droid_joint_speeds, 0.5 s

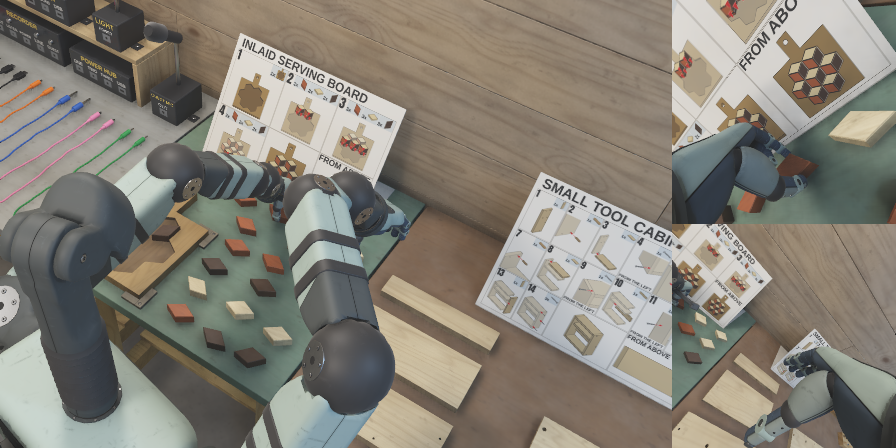R joints 156 12 57 92 63 -27 -11, 504 -62 335, 0 0 -100, 100 0 0, 81, tips 13 -10 103, 18 89 104, 3 90 105, -11 90 102. L joints 117 0 -4 72 12 -11 22, 669 282 22, 1 -1 -100, -88 -47 0, 17, tips 13 -19 105, 13 -59 106, 5 -36 62, -9 -34 56. Torso joints 687. Base. Camera -114 -440 1145, 55 40 -73, 67 -73 10

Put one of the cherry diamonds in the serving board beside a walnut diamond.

[0.00, 0.00, 0.00, 0.00, 0.00, 0.00, 0.00, 0.00, 0.000, 0.000, 0.000, 0.000, 0.000, 0.000, 0.000, 0.000, 0.000, 0.000, 0.000, 0.000, 0.06, 0.00, 0.00, 0.03, 0.00, -0.04, -0.01, 0.99, 0.002, -0.027, -0.005, 0.004, 0.024, -0.007, 0.000, 0.001, -0.010, 0.000, 0.000, -0.007, 0.000, 0.000, 0.000, 0.000]
